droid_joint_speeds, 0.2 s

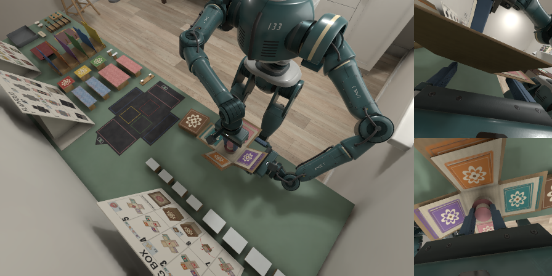R joints 95 -16 -99 56 -80 84 -111, 461 150 949, 0 1 -100, 3 -100 -1, 32. L joints 52 61 -87 84 0 67 -117, 421 186 898, 2 -100 1, -99 -2 14, 110. Torso joints 384. Base. Camera 753 365 1643, -32 -38 -87, -67 74 -8

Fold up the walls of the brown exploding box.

[-0.06, -0.01, -0.03, -0.01, -0.03, -0.05, -0.01, 0.75, 0.09, -0.05, -0.06, -0.08, 0.03, 0.03, 0.52, 0.00, 0.000, 0.000, 0.000, 0.00]
